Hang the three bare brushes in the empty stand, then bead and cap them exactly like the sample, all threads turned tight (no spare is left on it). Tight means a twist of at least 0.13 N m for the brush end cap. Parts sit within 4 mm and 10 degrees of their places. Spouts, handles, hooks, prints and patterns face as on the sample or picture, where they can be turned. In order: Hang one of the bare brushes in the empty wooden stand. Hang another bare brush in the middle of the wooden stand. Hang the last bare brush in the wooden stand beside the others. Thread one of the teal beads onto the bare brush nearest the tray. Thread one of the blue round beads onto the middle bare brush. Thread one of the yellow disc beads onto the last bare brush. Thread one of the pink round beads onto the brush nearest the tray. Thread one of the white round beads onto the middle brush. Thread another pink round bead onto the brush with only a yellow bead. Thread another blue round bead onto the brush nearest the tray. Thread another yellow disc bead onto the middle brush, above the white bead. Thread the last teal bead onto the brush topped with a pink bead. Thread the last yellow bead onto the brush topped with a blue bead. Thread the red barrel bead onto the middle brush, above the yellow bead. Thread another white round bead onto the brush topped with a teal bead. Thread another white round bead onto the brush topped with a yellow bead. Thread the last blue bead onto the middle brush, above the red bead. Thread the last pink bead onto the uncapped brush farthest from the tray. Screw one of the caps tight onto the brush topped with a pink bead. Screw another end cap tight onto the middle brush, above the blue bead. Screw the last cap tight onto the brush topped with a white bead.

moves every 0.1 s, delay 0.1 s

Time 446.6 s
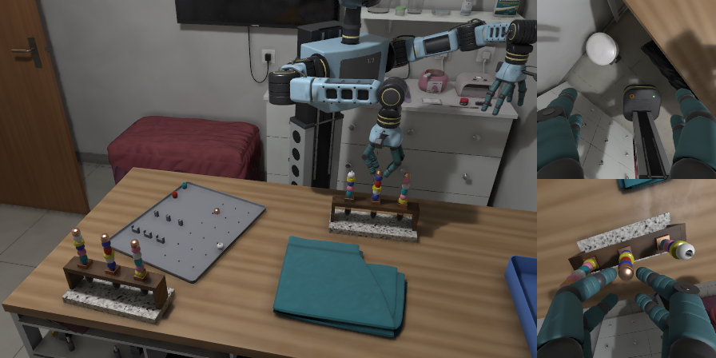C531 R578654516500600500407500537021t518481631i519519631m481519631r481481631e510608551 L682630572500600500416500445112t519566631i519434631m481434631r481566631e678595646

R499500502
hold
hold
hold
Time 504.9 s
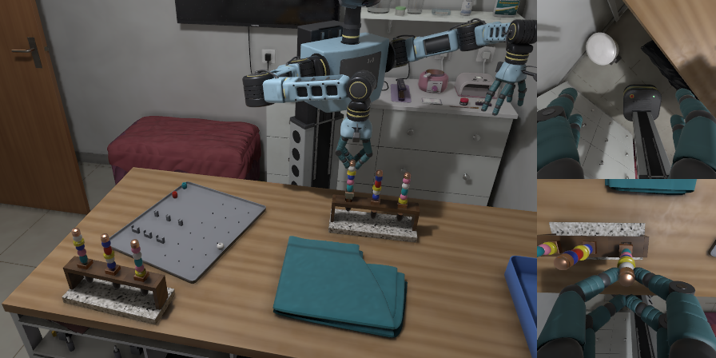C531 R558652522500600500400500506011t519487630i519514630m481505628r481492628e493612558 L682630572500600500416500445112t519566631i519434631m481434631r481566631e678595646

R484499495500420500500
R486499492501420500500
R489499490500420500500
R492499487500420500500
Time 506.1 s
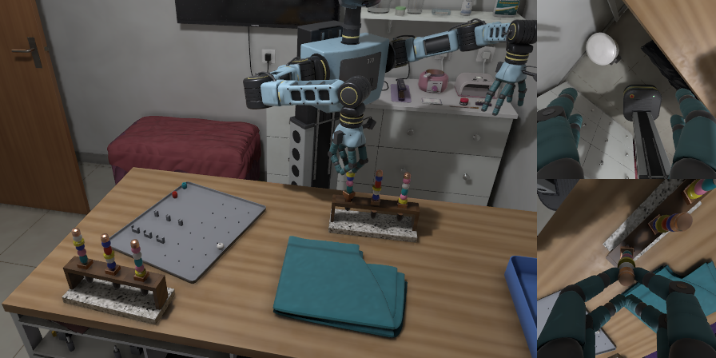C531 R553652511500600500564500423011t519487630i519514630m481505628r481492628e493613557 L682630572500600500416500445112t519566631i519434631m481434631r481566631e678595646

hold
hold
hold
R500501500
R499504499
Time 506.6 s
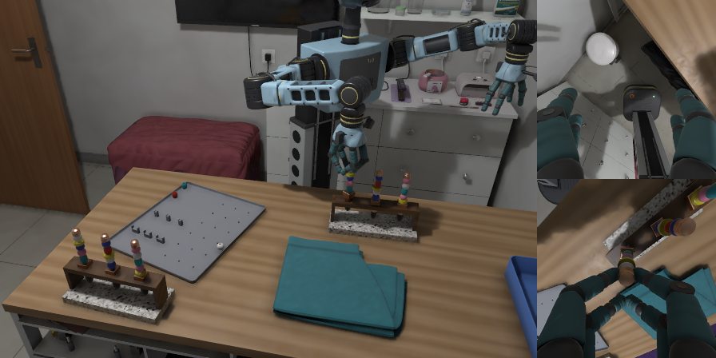C531 R553652511500600500566500425011t519487630i519514630m481505628r481492628e494613557 L682630572500600500416500445112t519566631i519434631m481434631r481566631e678595646

R499506498
R499507499
R500507500
R500507501
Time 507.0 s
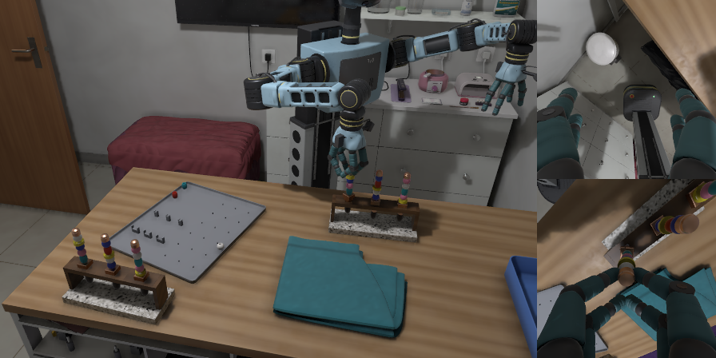C531 R553654511500600500566500425010t519487630i519513630m481505628r481492628e494613557 L682630572500600500416500445112t519566631i519434631m481434631r481566631e678595646

R499507502500506500500
R497507503500514500500
R496506505500527500500
R495506507500540501500
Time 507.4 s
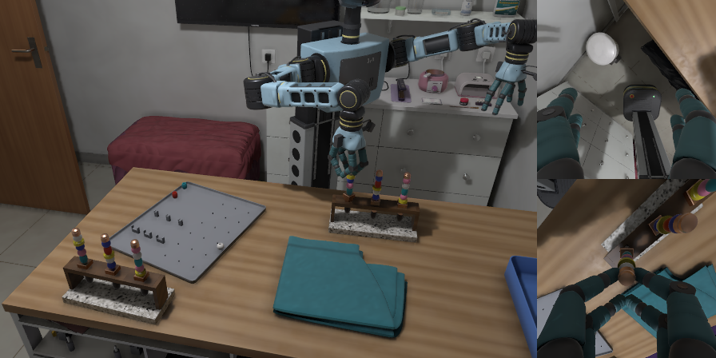C531 R553654511501600500556500417010t519487630i519514630m481505628r481492628e493614557 L682630573500600500416500445112t519566631i519434631m481434631r481566631e678595646

R495506511500554501500
R496506514500566501500e492499505
R498506516500574501500
R501506516500577501500
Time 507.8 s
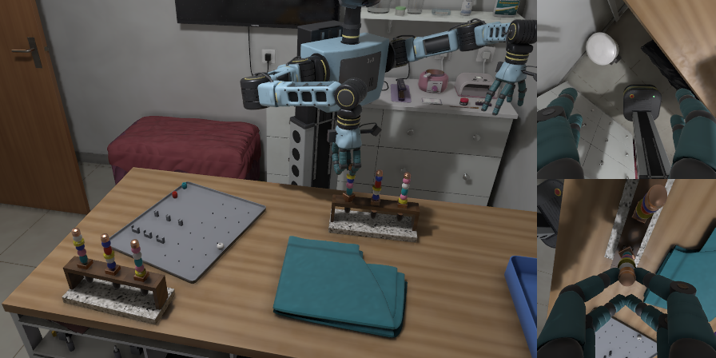C531 R552654514501600500507500400010t519487630i519514630m481505628r481492628e491614559 L682630573500600500416500445112t519566631i519434631m481434631r481566631e678595646

R504506515501579501500
R507506514501579501500
R510506512501579501500
R512506510501579501500
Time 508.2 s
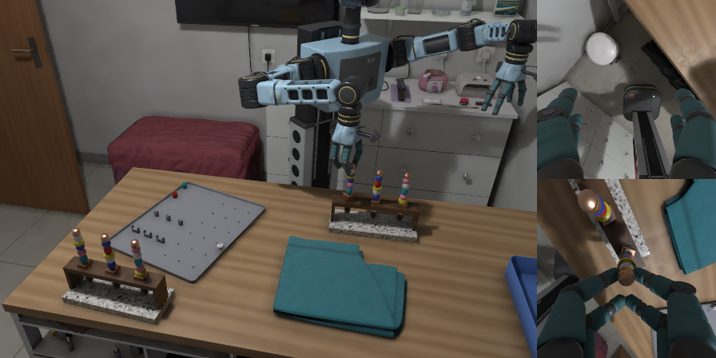C531 R554654519501600499431500428010t519487630i519513630m481505628r481492628e489614559 L682630573500600500416500445112t519566631i519434631m481434631r481566631e678595646

R513506507501579501500e509496495
R514505503501580501500
R515505500501580500500
R514506496501580500500
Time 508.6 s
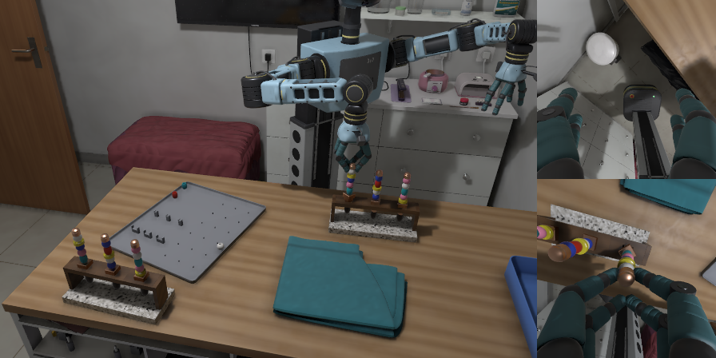C531 R558654520500600499401500515010t519487630i519513630m481505628r481492628e492613558 L682630573500600500416500445112t519566631i519434631m481434631r481566631e678595646

R513506494501579500500
R511505491502579500500
R509505489501579500500e515496493
R507505486501580499500e512496495
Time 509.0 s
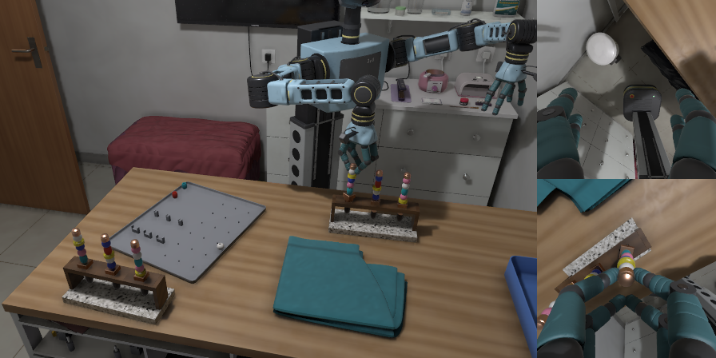C531 R562654518500600499437500577011t519487630i519513630m481505628r481492628e496612556 L682630572500600500416500445112t519566631i519434631m481434631r481566631e678595646

R503505485500580499500e510495496
R500506484500580499500
R496505485500579500500
R493506485500579499500
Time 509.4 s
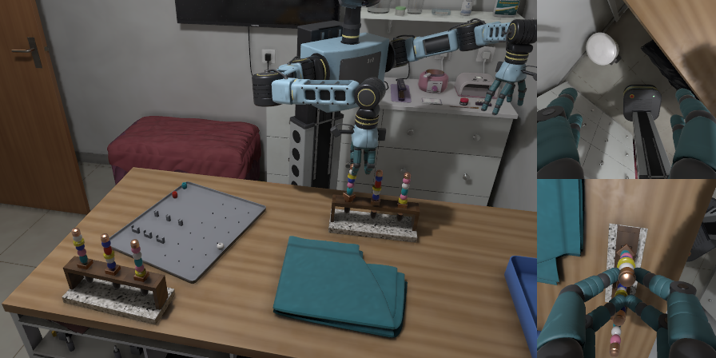C531 R563654513500600500526501596011t519487629i519514630m481505628r481492628e500610554 L682630573500600500416500445112t519566631i519434631m481434631r481566631e678595646

R490506487500579499500
R488506489500579499500i499488496
R485506491500580499500
R484506494500578500500i499488496
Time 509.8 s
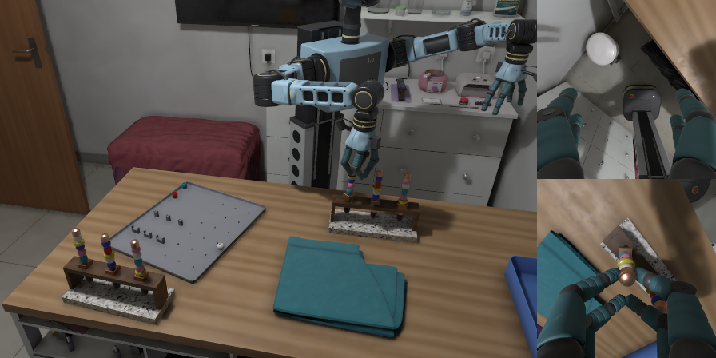C531 R561654510500600500584500554011t519487629i519514630m481505628r481492628e500611554 L682630573500600500416500445112t519566631i519434631m481434631r481566631e678595646

R485506496500569500500t500506499i499488496e490500505
R487506499500556500500i499488496
R491506500499537500500i499488496
R494506500499521500500i499488496
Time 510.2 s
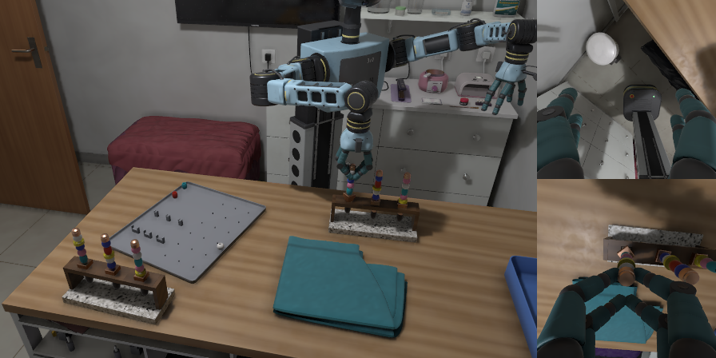C531 R557654509500600501598500482011t518487630i519514630m481505628r481492628e497610556 L682630573500600500416500445112t519566631i519434631m481434631r481566631e678595646

Ri499488496
Ri499488496
Rt500507498i499488496
R499506500i498488496
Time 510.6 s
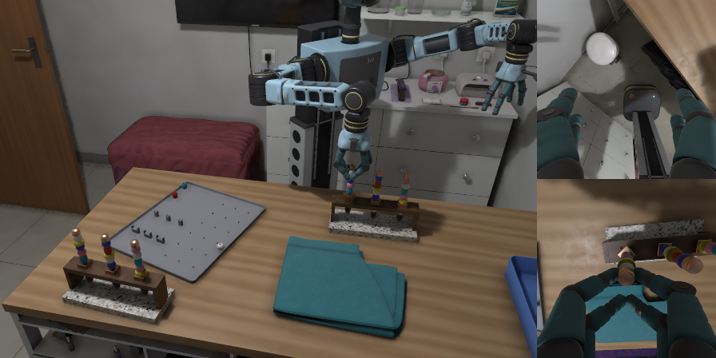C531 R556654509501600500596499474011t518487630i519514630m481505628r481492628e496611556 L682630573500600500416500445112t519566631i519434631m481434631r481566631e678595646

R499505500i498488496
R499501500i498488496
R499496500i498488496
R499496500i498488496
Ri498488496
Ri498488495
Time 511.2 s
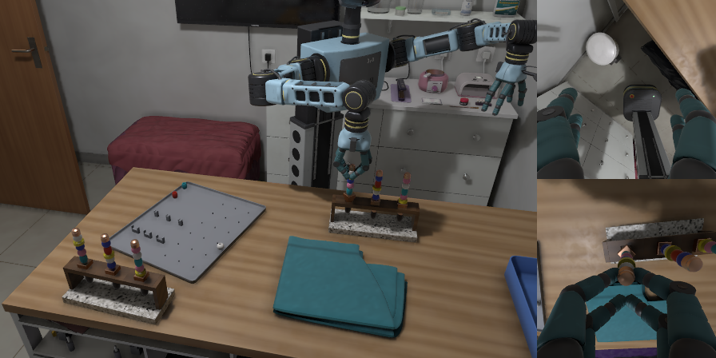C531 R556654509500600500596500473011t518487630i519514630m481505628r481492628e496610556 L682630572500600500416500445112t519566631i519434631m481434631r481566631e678595646

Ri498488495
Ri498488495
Ri498488495
Ri498488495
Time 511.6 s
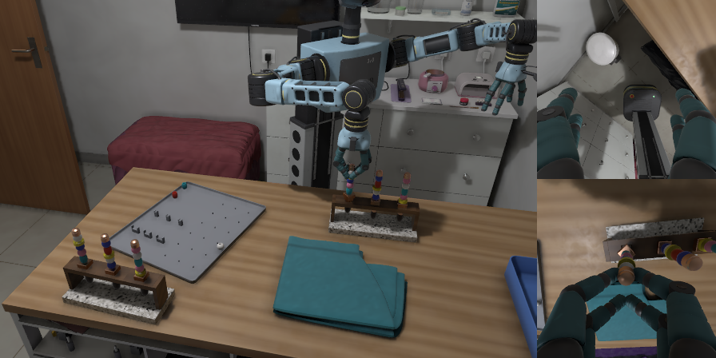C531 R556653509500600500596500473011t518487631i519514630m481505628r481492628e496610556 L682630572500600500416500445112t519566631i519434631m481434631r481566631e678595646

R501499501500497500500i498488495
R504498501500484500500i498488495
R507498501500468500500i498488495
R511499502500449500500i498488495
R514499503500435500500i498488495
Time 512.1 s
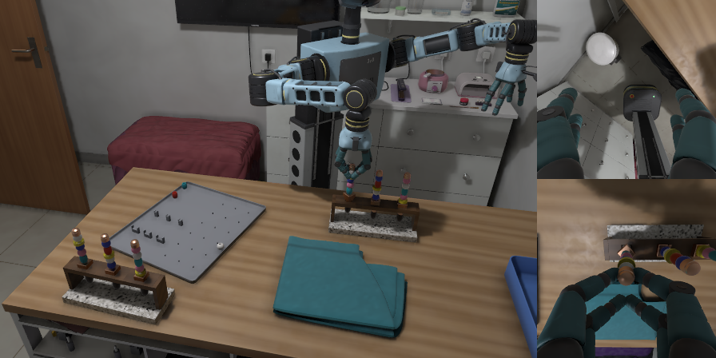C531 R557653508500600500599500486011t518487631i519514630m481505628r481492628e497610556 L682630572500600500416500445112t519566631i519434631m481434631r481566631e678595646

R515500506500426500500i498488495
R515499509500422500500i498488495e510498496
R513499512500421500500i498488495e506498498
R510499515500421500500i498488496e503499499
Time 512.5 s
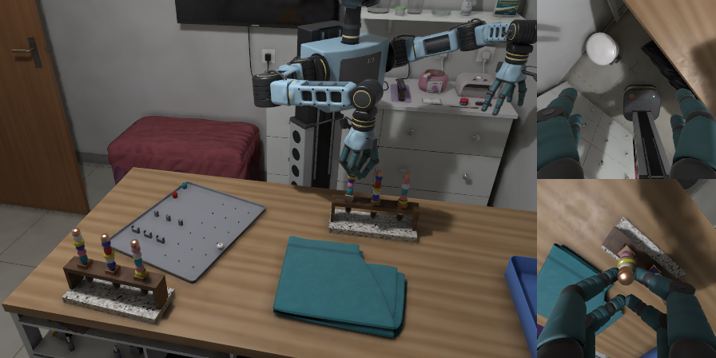C531 R561653510500600500576500565011t518487631i519514630m481505628r481492628e500610554 L682630572500600500416500445112t519566631i519434631m481434631r481566631e678595646

R507499517500420500500i498488496
R504499518500420500500i498488495
R500499518500420500500i498488495
R497499517500420500500i498488495
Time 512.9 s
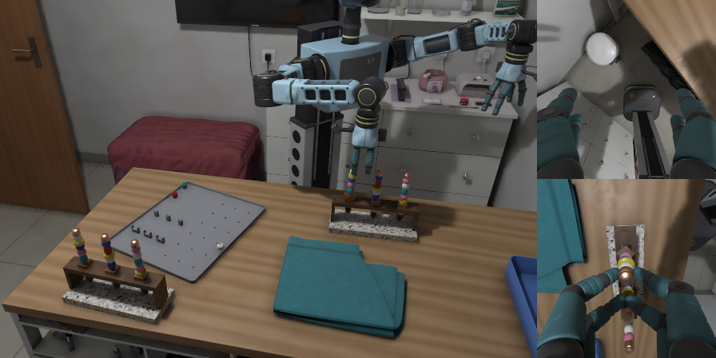C531 R564653514500600500511500599011t518487631i519513631m481505628r481492628e500610555 L682630572500600500416500445112t519566631i519434631m481434631r481566631e678595646

R493499516501420500500i498489495
R491499515501420500500i498489495e490500505
R488499513501420500500i498489495
R486499510500420500500i498489496
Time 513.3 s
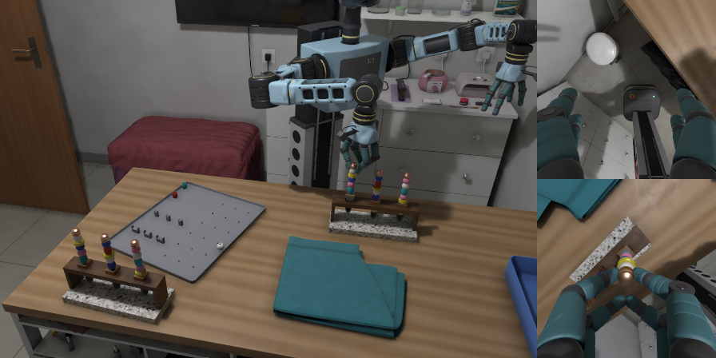C531 R562653519500600500425500566011t518486631i519513630m481505628r481492628e495612556 L682630572500600500416500445112t519566631i519434631m481434631r481566631e678595646

R484499506500420500500i498489496
R483499503500420500500i497489496
R483499499501420500500i497488495
R484499496501420500500i497488495
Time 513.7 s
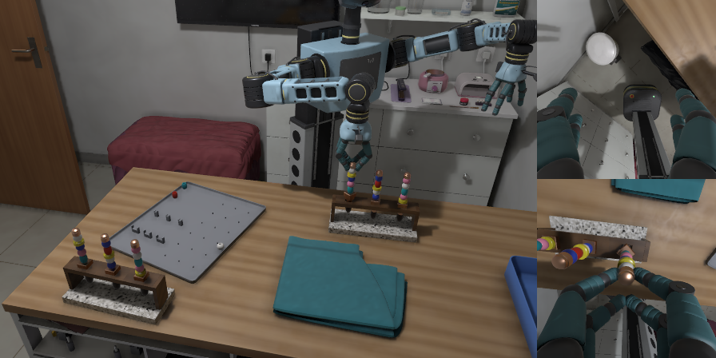C531 R557653521500600500401500486011t518487631i519514631m481505628r481492628e491613558 L682630572500600500416500445112t519566631i519434631m481434631r481566631e678595646

R486499492500420500500i497488495e495501503
R488499490500419500500i497488495e497499502
R491499488500419500500i497489495
R494499486500419500500i497489495
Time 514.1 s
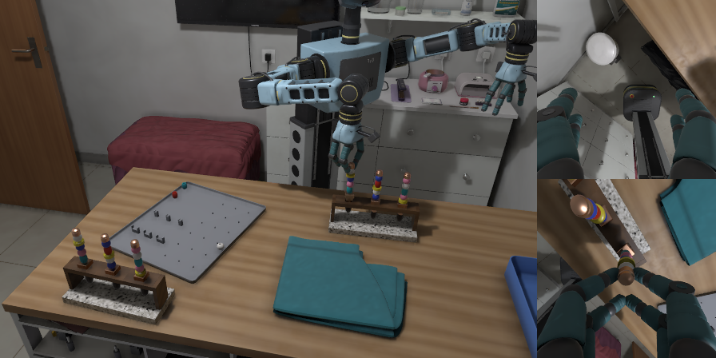C531 R552653518500600500447500415011t518487631i519513630m481505628r481492628e490613559 L682630572500600500416500445112t519566631i519434631m481434631r481566631e678595646

R498499485500420500500i497489496
R501499485500422500500i497489496
R503500487500431500500i497489496
R504499491500443500500i497488496
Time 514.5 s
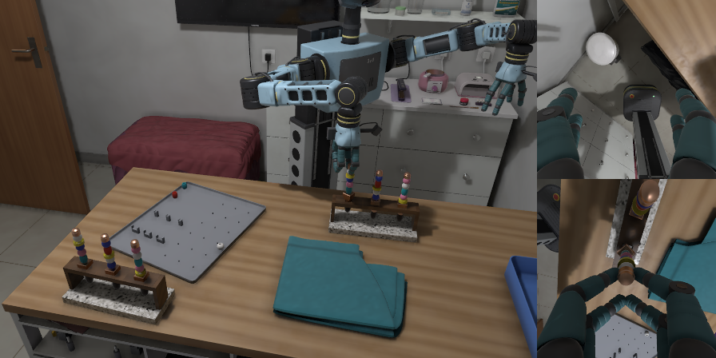C531 R551653514500600500519500402011t518487631i519514630m481505628r481492628e491614558 L682630572500600500416500445112t519566631i519434631m481434631r481566631e678595646

R504499495500462500500i497488496
Ri497489495
R501499500i497489495
Ri497489495
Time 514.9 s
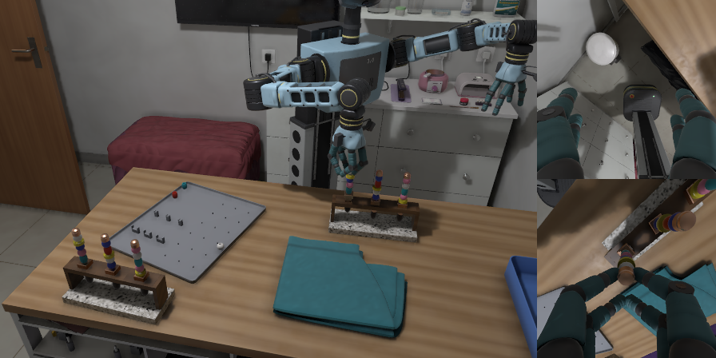C531 R553653511500600500564500423011t518487631i519513631m481505628r481492628e494614557 L682630572500600500416500445112t519566631i519434631m481434631r481566631e678595646

Ri497489496
Ri497489496
Ri497489496
R500499502500502499500i497489496
R501499501500504499500i497489496
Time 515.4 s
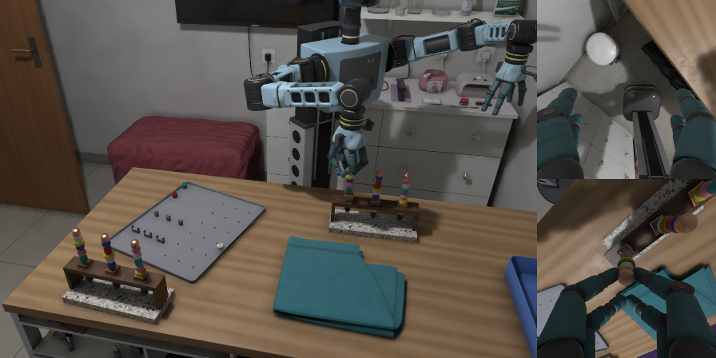C531 R553653511500600500565500424011t518487631i519514631m481505628r481492628e494614557 L682630572500600500416500445112t519566631i519434631m481434631r481566631e678595646

R501500501i497489496
R501501501i497489495
R501502502i497488495
R501503502i497488495
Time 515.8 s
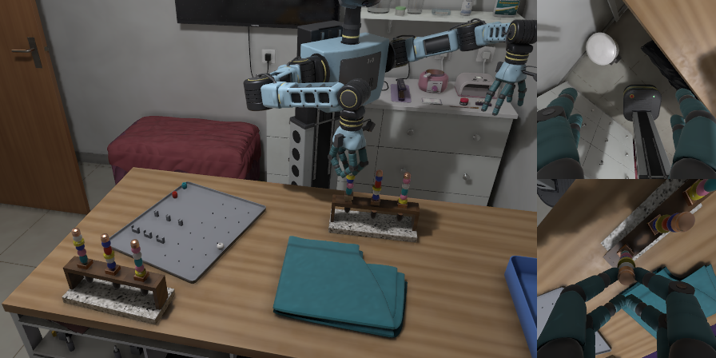C531 R553654510500600500563500422011t518487631i519513630m481505628r481492628e494614557 L682630572500600500416500445112t519566631i519434631m481434631r481566631e678595646

R501503503i497489496
R501504503t501508497i497489496
R502504504i497489496
R502504504i497489495
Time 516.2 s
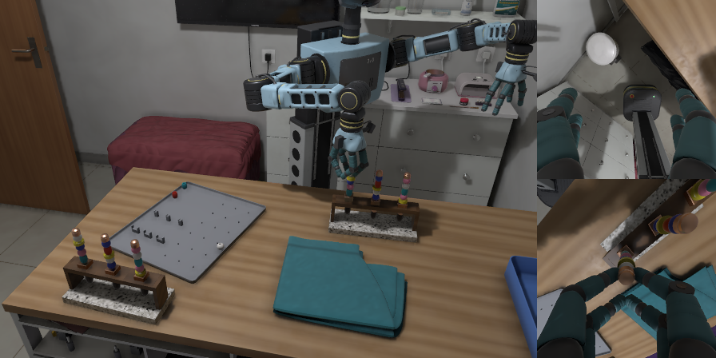C531 R553655511501600500563500422011t519487631i519514631m481505628r481492628e493614557 L682630572500600500416500445112t519566631i519434631m481434631r481566631e678595646

Rt500507497i497488495
R501501503i497488495
Ri497489495
Ri497489495
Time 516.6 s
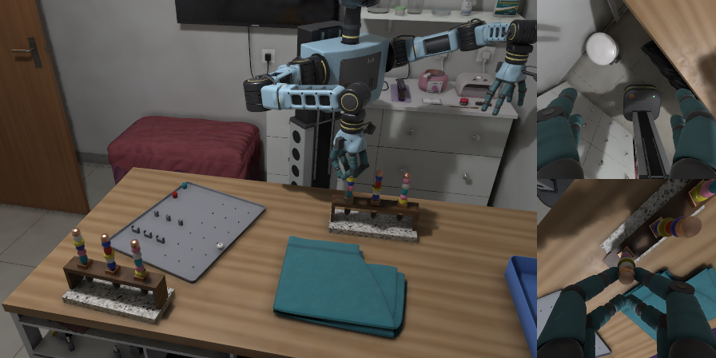C531 R554656511501600500563500422011t519487630i519513630m481505628r481492628e493615557 L682630572500600500416500445112t519566631i519434631m481434631r481566631e678595646

Ri497489495
Ri497489496
Rt500505498i498491497m500497499r500504499
Rt500502499i499497499m500499499r500501499
Rt500499500i500501500m500501500r500499500
Rt500497500i500503500m500503500r500497500
Rt500496500i500504500m500504500r500496500
hold
Ri500501500m500505501r500497501
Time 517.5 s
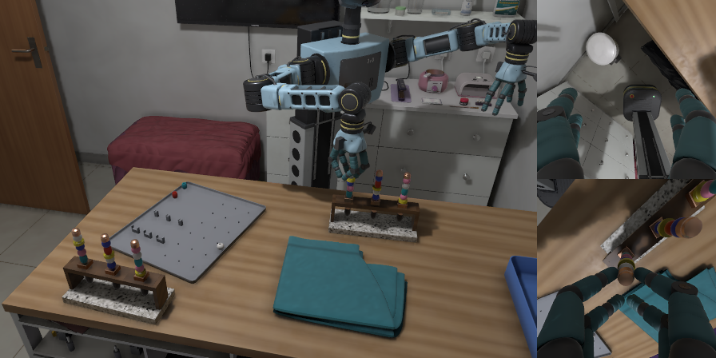C531 R554656512501600500563500422018t519483631i519517631m481508628r481489628e493615557 L682630572500600500416500445112t519566631i519434631m481434631r481566631e678595646

R500498501500499500500i500501500m500507502r500495502
R500496501t500499500m500508502r500494502
R501494501500498500500i500501500m500507502r500495502
R501493501t499499500r500496501e503494499
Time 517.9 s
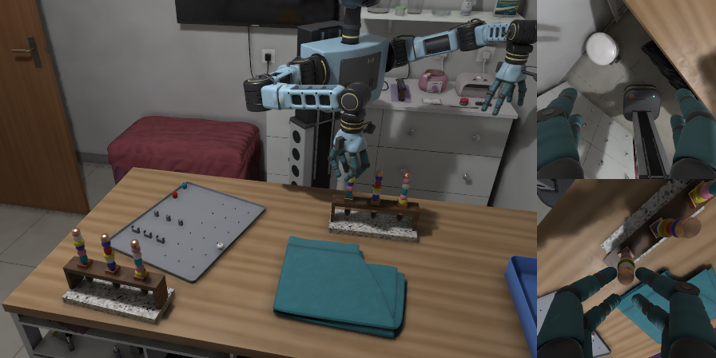C531 R554655511501600500563500423021t519481631i519518631m481516630r481483630e493614557 L682630572500600500416500445112t519566631i519434631m481434631r481566631e678595646

Rm500503501
hold
R500498502
hold
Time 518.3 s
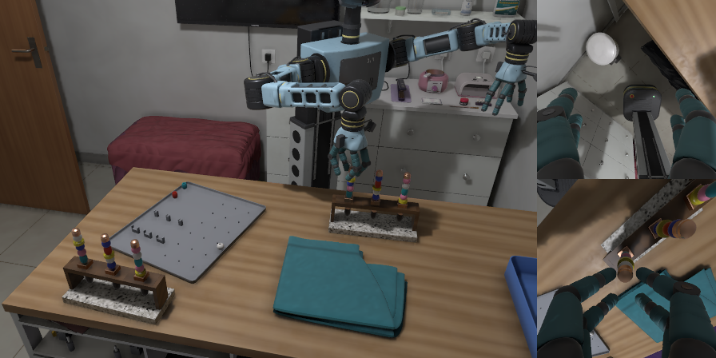C531 R554654511501600500564500423022t518481631i519519631m481519631r481481631e494613557 L682630572500600500416500445112t519566631i519434631m481434631r481566631e678595646

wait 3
Rt500504500i500496500m500496500r500504500
R499499502
Rt500504500i500496500
R499499502499501500500t500499500i500500501m500500501r500500501
R500499502499502500500t500503499i500495498m500495498r500505498
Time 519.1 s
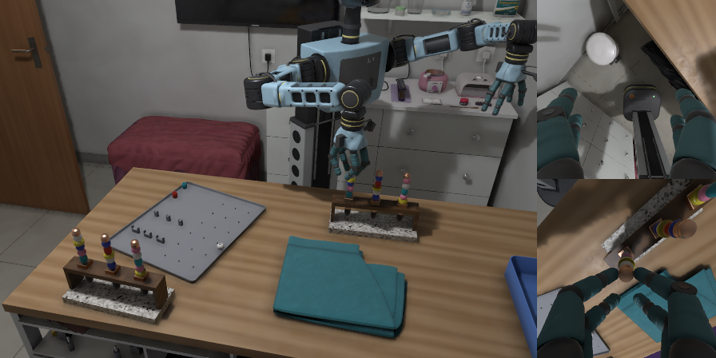C531 R554654512501600500564500423015t518484631i519516631m481515631r481485631e493613557 L682630572500600500416500445112t519566631i519434631m481434631r481566631e678595646

R500500502500505500500t500508497i500488495m500488495r500512495
R499500504500518500500t500511496i500484493m500484493r500516493
R497499506500533500500m500488495r500512495
R497499509500551501500i500485494
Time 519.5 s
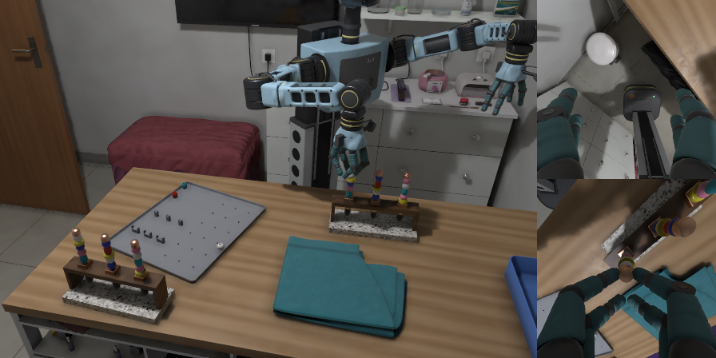C531 R554654512501600500556500417012t518486630i519514630m481506627r481494627e493613558 L682630572500600500416500445112t519566631i519434631m481434631r481566631e678595646

R497499512500565501500m500494498r500506498
R499499513500573500500
R501499514500578500500
R504499513500579500500e499498501
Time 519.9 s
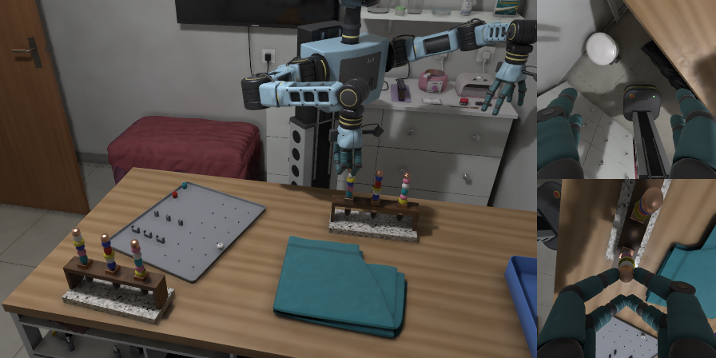C531 R553654514500600500502500400011t518486630i519514630m481506628r481494628e491614558 L682630572500600500416500445112t519566631i519434631m481434631r481566631e678595646

R506499512500579500500e501497500
R509499510500579500500e504496498
R510499509500580500500
R512499506500580500500
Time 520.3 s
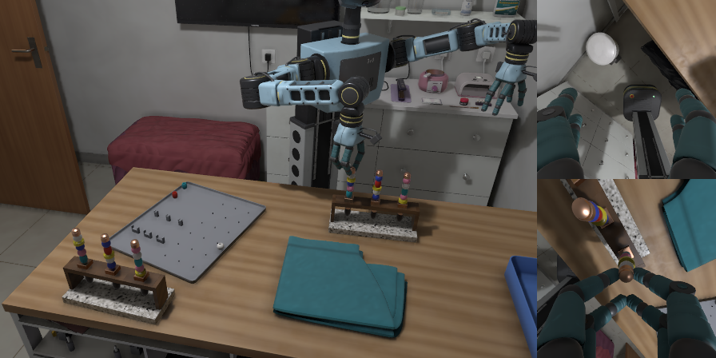C531 R555654518500600500420500440011t518486630i519514630m481506628r481494628e491613558 L682630572500600500416500445112t519566631i519434631m481434631r481566631e678595646

R512499504500580500500
R512499501500580500500
R512499499500580500500
R511499496500579501500e513494494
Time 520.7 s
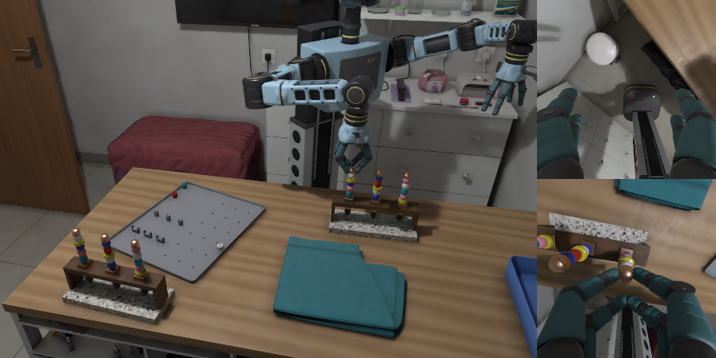C531 R558654519500600500402500522011t518486630i519514630m481506628r481494628e494613557 L682630572500600500416500445112t519566631i519434631m481434631r481566631e678595646

R509499494500579501500
R508499492499579501500
R506499491499580500500
R503499490499580500500
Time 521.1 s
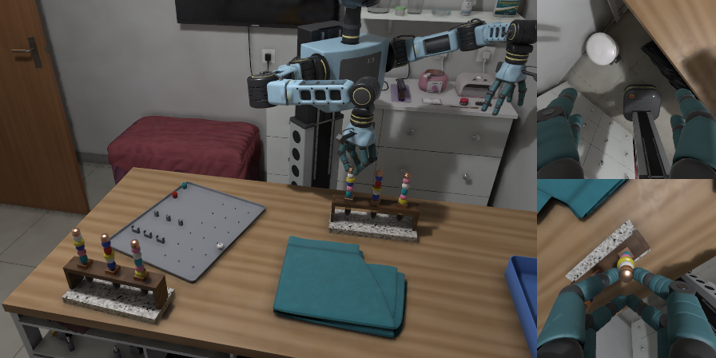C531 R561654517500600501443499582011t518486630i519514630m481506628r481494628e496612556 L682630572500600500416500445112t519566631i519434631m481434631r481566631e678595646

R500499489499580500500
R498499490500579500500
R496499490500579500500e504496499
R493499492500579500500
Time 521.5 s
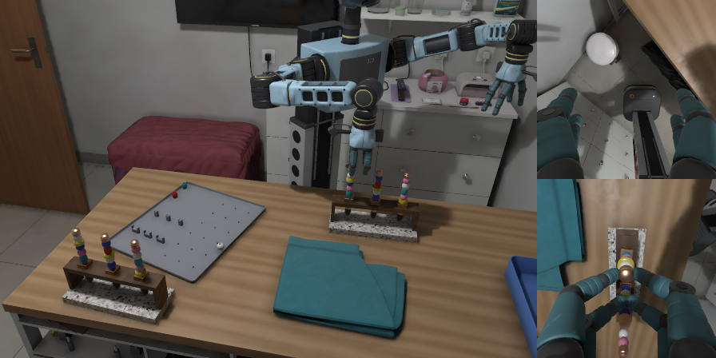C531 R562654513500600500525500597011t518486630i519514630m481506628r481494628e498612555 L682630572500600500416500445112t519566631i519434631m481434631r481566631e678595646

R491499493500580500500
R489499495500580500500
R489499497500578501500
R489499499500569501500
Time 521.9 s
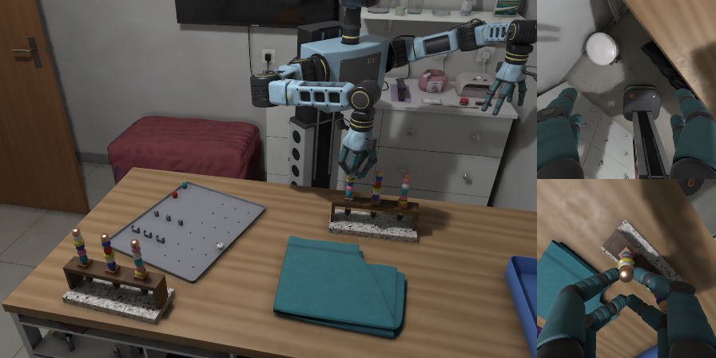C531 R559654510501600500594499535011t518486630i519514630m481506628r481494628e497611555 L682630572500600500416500445112t519566631i519434631m481434631r481566631e678595646

R491499501500556501500
R494499502500537500500
hold
hold
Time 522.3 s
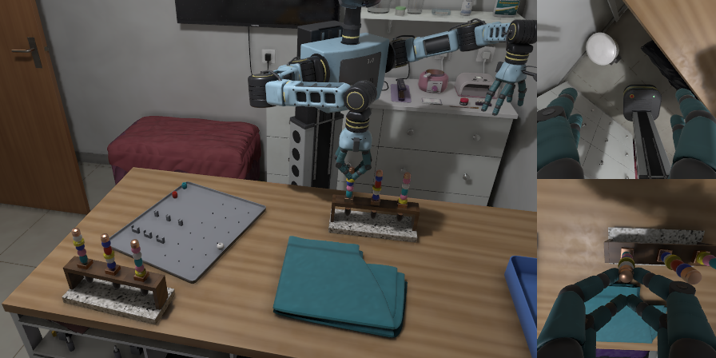C531 R556654510500600500598500478011t518486630i519514630m481506628r481494628e496611556 L682630572500600500416500445112t519566631i519434631m481434631r481566631e678595646

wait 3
Rt500507498i500489496m500495498r500505498
Rt500502499i500496499m500498499r500502499
Rt500499500i500501500m500501500r500499500
R500499501499499500500t500497500i500503500m500503500r500497500
R500499501499498500500t500497500i500503500m500503500r500497500
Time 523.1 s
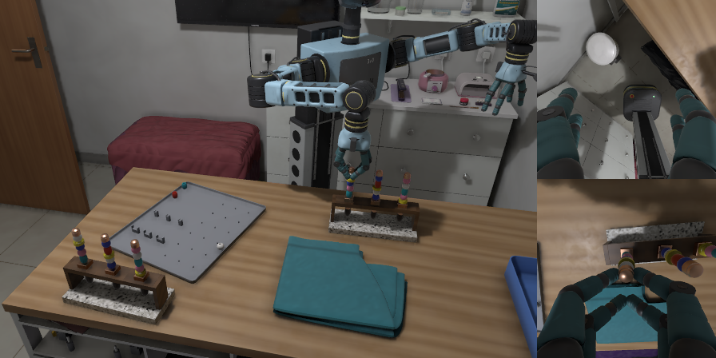C531 R556654510500600501597500474014t518485630i519515631m481507628r481493628e496611556 L682630572500600500416500445112t519566631i519434631m481434631r481566631e678595646

R501499501500495500500
R503499501500483500500t500500499
R506500501500468500500t500501500m500504501r500496501e507496497
R508500502500450500500t500499501i500501500m500507502r500493502
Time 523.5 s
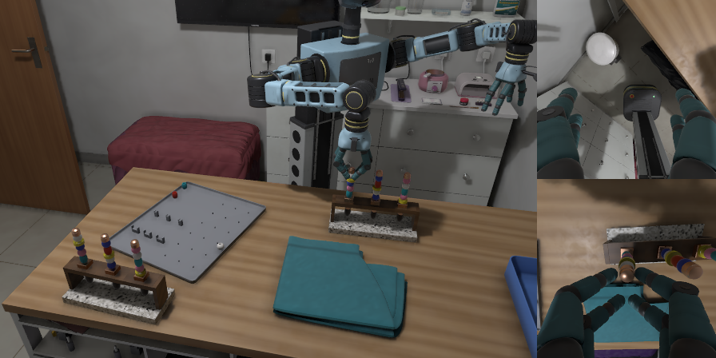C531 R556654510500600500599500484019t518483630i519517631m481510628r481490628e496611556 L682630572500600500416500445112t519566631i519434631m481434631r481566631e678595646

R510499503500437500500m500507502r500493502
R510499505500429500500i500501500m500506502r500494502
R510499507500425500500t500499500i500501500m500504501r500496501
R509499510500423500500m500503501r500497501
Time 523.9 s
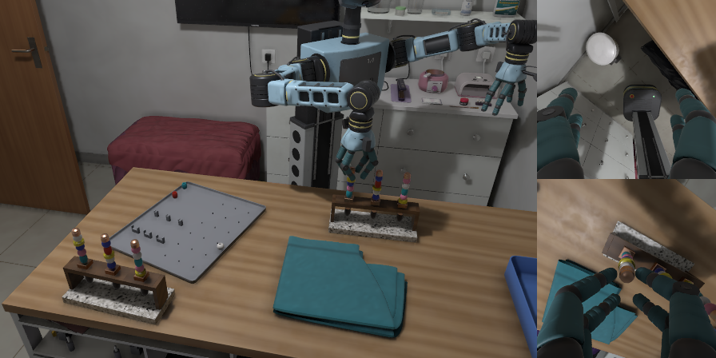C531 R559654510500600500588500547021t518482631i519518631m481517630r481483630e498611555 L682630572500600500416500445112t519566631i519434631m481434631r481566631e678595646

R508499511500422500500
R506499513500422500500e499499501
R503500513500422500500
R500499513500423500500
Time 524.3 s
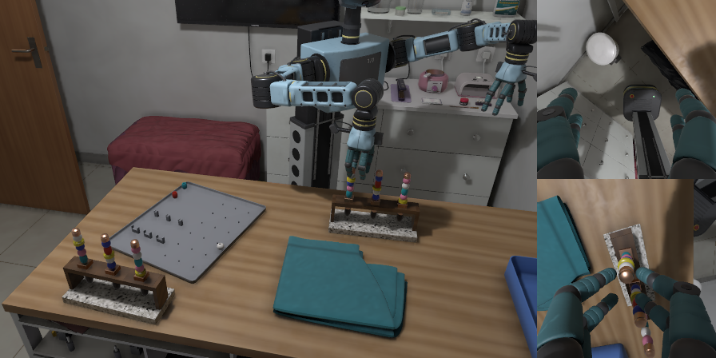C531 R562654513500600500524500597022t518481631i519519631m481519631r481481631e498611555 L682630572500600500416500445112t519566631i519434631m481434631r481566631e678595646

R498499513500423500500
R495499513500423500500
R493500512500423500500
R491500510500422500500
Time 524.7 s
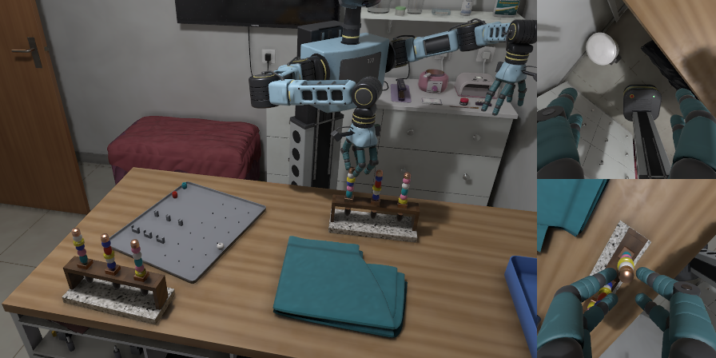C531 R561654517500600500453500588022t518481631i519519631m481519631r481481631e497612556 L682630572500600500416500445112t519566631i519434631m481434631r481566631e678595646

R490499508501422500500e492502504
R489499505501422500500e491500505
R488499503501423500500
R488499500500423500500
